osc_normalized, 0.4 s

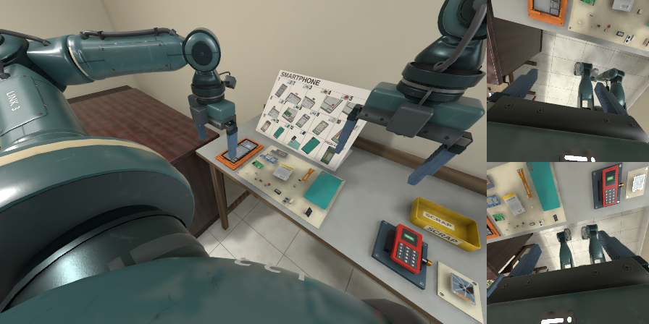R 416 25 260, 0 0 -100, 0 -100 0, 110. L 304 346 200, 0 0 -100, 0 -100 0, 110. Base. Camera 91 56 460, 54 49 -68, 67 -74 0

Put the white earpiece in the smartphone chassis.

[0.000, 0.000, 0.000, 0.000, 0.000, 0.000, -1.00, 0.014, 0.022, -0.019, -0.020, 0.001, 0.028, -1.00, 0.000, 0.000, 0.000]
